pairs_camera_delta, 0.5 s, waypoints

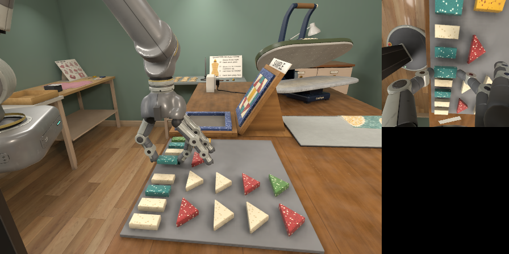R -62 75 598, 4 93 36, 99 0 -12, 52, tips 0 -39 176, 30 115 165, 0 36 178, -30 112 167. Base. Camera 340, -4 -93 -36

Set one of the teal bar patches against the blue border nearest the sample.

position x=+33 y=-44 z=+50 rotation rx=-0.7 ry=-14.9 rz=-5.7 grip=-15 thumb thumb_x=+0 thumb_y=+3 thumb_z=-1 index index_x=+0 index_y=-1 index_z=+1 middle middle_x=+0 middle_y=-5 middle_z=-1 ring ring_x=+0 ring_y=+0 ring_z=+0 | base forward=+0 left=+0 turn_left=+0.0
